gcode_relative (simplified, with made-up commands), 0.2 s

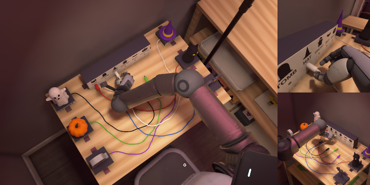R 606 -89 47, 64 4 -76, 6 -100 0, 10, tips 12 24 104, 13 56 105, 6 37 55, -8 35 50. Base. Camera 270 95 1064, 21 -19 -96, -63 -77 1

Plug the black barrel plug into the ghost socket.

G91 G1 X-6.8 Y0.2 Z7.9 A0.0 B0.0 C0.0 S9.8
M100 (index) 0.5 -1.2 0.2
M100 (middle) 0.0 -0.3 3.7
M100 (ring) 0.0 -0.9 2.8
